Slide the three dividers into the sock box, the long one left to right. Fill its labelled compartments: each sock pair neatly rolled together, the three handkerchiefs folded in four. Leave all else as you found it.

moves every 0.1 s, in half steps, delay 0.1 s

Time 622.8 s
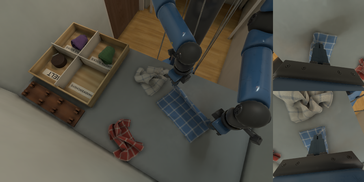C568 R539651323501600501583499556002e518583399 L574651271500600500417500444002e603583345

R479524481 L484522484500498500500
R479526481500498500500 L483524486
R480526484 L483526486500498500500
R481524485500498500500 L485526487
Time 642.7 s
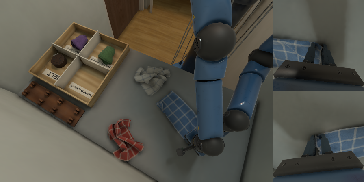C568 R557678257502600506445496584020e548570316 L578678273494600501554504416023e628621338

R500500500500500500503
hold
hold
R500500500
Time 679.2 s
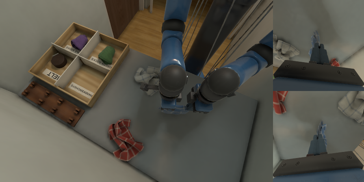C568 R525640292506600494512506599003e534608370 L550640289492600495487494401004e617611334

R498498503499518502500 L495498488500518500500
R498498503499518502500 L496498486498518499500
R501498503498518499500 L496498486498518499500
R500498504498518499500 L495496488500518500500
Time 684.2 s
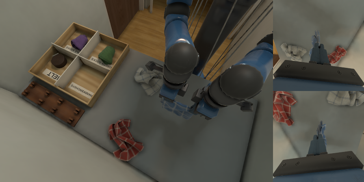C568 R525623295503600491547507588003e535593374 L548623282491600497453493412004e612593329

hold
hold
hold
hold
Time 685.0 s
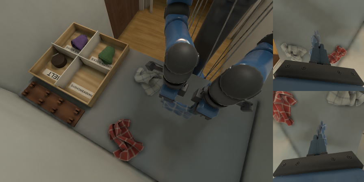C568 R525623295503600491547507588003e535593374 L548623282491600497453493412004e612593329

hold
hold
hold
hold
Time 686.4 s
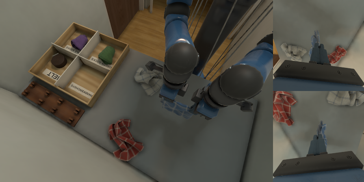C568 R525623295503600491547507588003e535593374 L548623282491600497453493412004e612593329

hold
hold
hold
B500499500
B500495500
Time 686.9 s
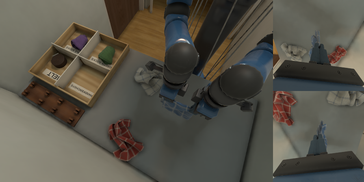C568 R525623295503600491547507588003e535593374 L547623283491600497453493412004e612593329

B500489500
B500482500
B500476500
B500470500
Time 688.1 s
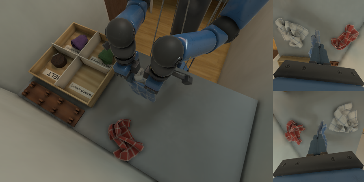C568 R482623319503600491547507588003e492593398 L504623307491600497452493412004e569593354

B500439499
B500439500
B500439500
B500440499
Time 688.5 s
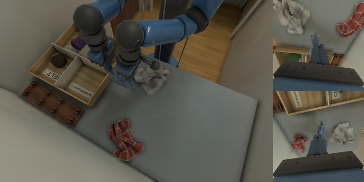C568 R458623333503600491547507588003e468593412 L481623321491600497452493412004e546593367

B500442499
B500445500
B500448500
B500452500
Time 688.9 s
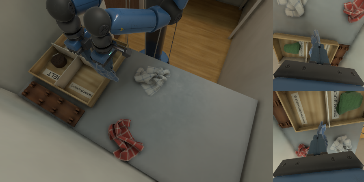C568 R436623345503600491547507588003e447593424 L459623333491600497452493412004e524593379

B500457500
B500461499
B500466499
B500472500
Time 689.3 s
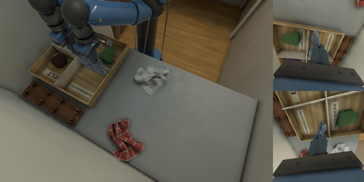C568 R421623354503600491547507588003e432593433 L443623342491600497452493413004e509593388

B500478500
B500485500
B500491500
hold
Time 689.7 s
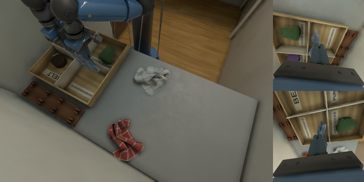C568 R414623358503600491547507588003e425593436 L437623346491600497452493413004e503593392

hold
hold
hold
hold
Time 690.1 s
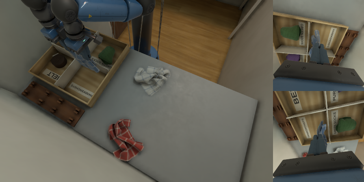C568 R415623357503600491547507588003e425593436 L438623345490600497452493413004e503593392

hold
hold
hold
hold
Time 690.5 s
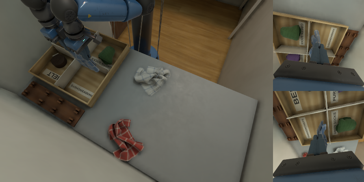C568 R415623358503600491547507588003e425593436 L437623345491600497452493413004e503593392

hold
hold
hold
hold
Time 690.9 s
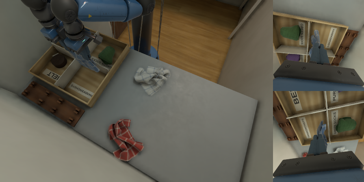C568 R415623358503600491547507588003e425593436 L437623345490600497452493413004e503593392

hold
hold
hold
hold
hold
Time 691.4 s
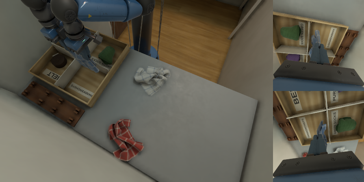C568 R415623358503600491547507588003e425593436 L437623345491600497452493413004e503593392

hold
hold
hold
hold
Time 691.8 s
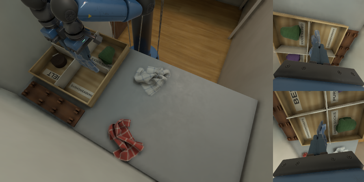C568 R415623358503600491547507588003e425593436 L437623345491600497452493413004e503593392

hold
hold
hold
hold
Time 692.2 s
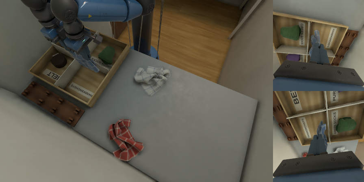C568 R415623358503600491547507588003e425593436 L437623345491600497452493413004e503593392

hold
hold
R503518502 L505518503
R507536504 L508536507
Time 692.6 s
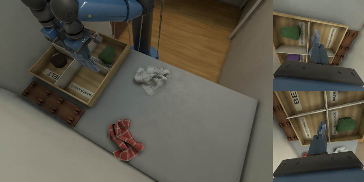C568 R415623357503600491547507588003e426594437 L437623345490599497452493413004e503593392

R508542507 L508542507500498500500
R508540507500498500500 L507540504
R505538503 L505538503
R504538500501500498500 L503538502503500499500
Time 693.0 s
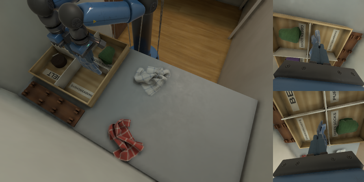C568 R416632359503600491547507588003e426594440 L439632346491600497453493412004e506594395

R503538502 L503536502
R502536501 L503534499500498500500
R502532501 L502534501500498500500
R502532501502498501500 L502532501
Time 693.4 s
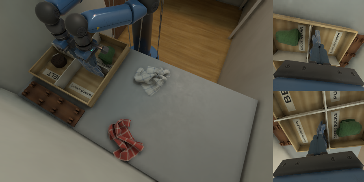C568 R417641359504600492547506588003e427595442 L440641347491600498453495412004e508595395

R499530497 L500530500500498500500
R499530495500498500500 L499530497
R497528494 L499530495500498500500
R495526493500498500500 L497528494
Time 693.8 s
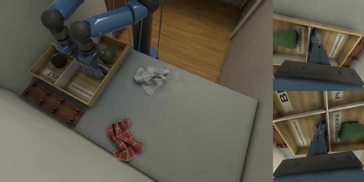C568 R417648358504600493545505589003e426595441 L440648346491600499454495411004e508595395

R493524489 L495524493500498500500
R493524489497498501500 L494522490499496502500
R492522486497496501500 L492522486497496501500
R491522483 L492520486497496501500
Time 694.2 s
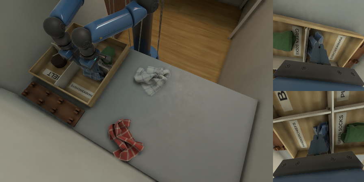C568 R415653356504600492544506590003e426594439 L438653344491600498456494410004e506594394

R489520480499498502500 L490520485
R488522481497496501500 L491522483499498502500
R487522479497496501500 L490522481499496502500
R487522479497496501500 L490524481497494501500
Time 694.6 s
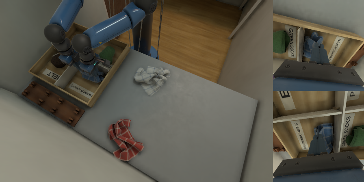C568 R413658351504600491541507591003e425593434 L436658341490599497458493409004e504593392

R486524476499496502500 L489524480
R486524476499496502500 L487524479497496501500
R486522476497496501500 L489524480
R487520479497496501500 L488520481499496502500
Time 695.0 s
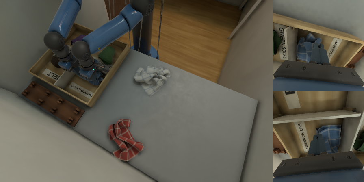C568 R410664346503599490538508592003e423591428 L434664336490599495462492408004e500592388

R489518480 L489518482499496502500
R489516482499498502500 L491516483498496499500
R489514482499496502500 L494514487498496499500
R490514485 L492512486
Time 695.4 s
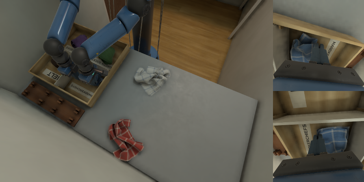C568 R407668342503599489536509593003e421588423 L431668332490599494464491407004e496590385

R492512486498498499500 L494514487499498502500
R494512487 L494512487
R494510487497498501500 L494510490497498501500
R494508490 L495508493
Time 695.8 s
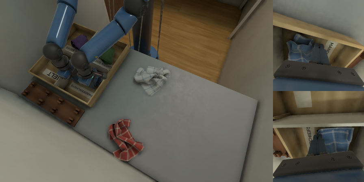C568 R406671338503599488534510593003e420586418 L430671329490599493466490407004e494588382

R497504494 L496504495500498500500
L499500497500498500500
hold
hold
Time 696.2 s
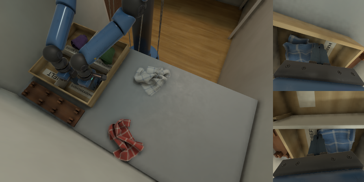C568 R405672337503599488534511593003e420585417 L429672328490599493467490406004e493588382

hold
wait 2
R497500501
hold
hold
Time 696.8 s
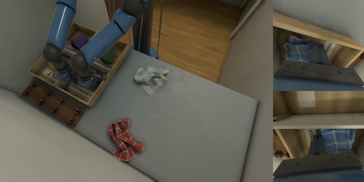C568 R405672337503599488534511593003e420585417 L429672328490599493467490406004e493588382

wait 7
R499502497 L499502497
R499504495502498501500 L497504494
R497504494 L495504493
R497504494 L497504494
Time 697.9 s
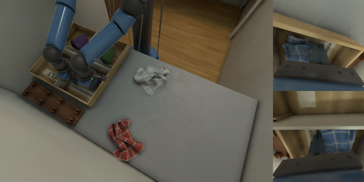C568 R405672336503599488533510594003e419584415 L429673328490599493467490406004e492587380

R498504496 L499502495
R499502497500500500510 L499502497500500500510
R501502498500500500505 L498500499500500500504
R499502497500500500510 L498500499500500500509
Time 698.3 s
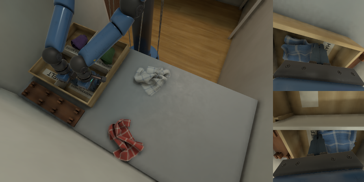C568 R404673335503599489533510594003e419583414 L428673327490599493467490406004e491586380

hold
L501500498
hold
L500500500
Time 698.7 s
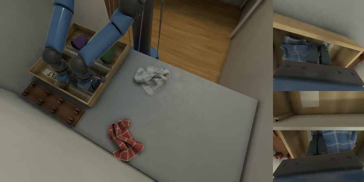C568 R404673335503599489533510594013e419583413 L428673326490599493467490406013e491586379

hold
R500500500500500500504 L500500500500500500504
R499500497
R500500496500500500503 L499498497500500500503
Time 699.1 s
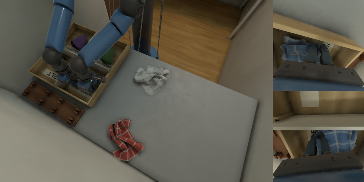C568 R404673335503599489533510594017e418582413 L428673326490599493467490406017e491586379

R499498495 L499498495
R499498495 L497500494
R497500494 L497500494
R497500494497500501500 L498498492498500499500
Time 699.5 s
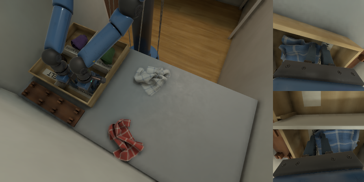C568 R404673334503599489533510594020e418581411 L428673325490599493467490406020e490585378

R496498491 L498498492
R498498492 L496498491499500502500
R496498491 L496498491499500502500
R498500492 L498500492
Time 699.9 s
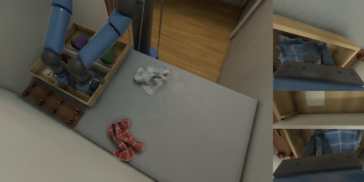C568 R403673332503599487533511594020e417580409 L427673323490599492467489406020e488584377

R496498491499500502500 L498498492
R498496492 L498496492497500501500
R499494495 L497494494
R499488495 L498490496
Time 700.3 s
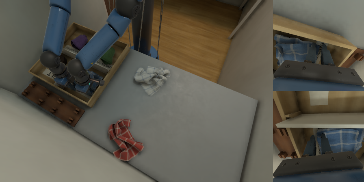C568 R402673330502599487533512594020e417578407 L426673321489599491467488407020e488584376

R498482496 L499482495
R498480499 L501480498
R500476500 L502476501
R502470504501500498503 L501470503503500499503
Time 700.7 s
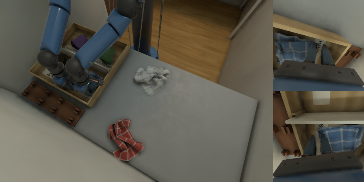C568 R402669329502599487533512594020e417580409 L426669321489599491467488407020e489585377

R503464506 L500464507
R503458511503500499505 L503458511503500499505
R504452514 L505452515503500499500
R507448516503500499500 L505446515
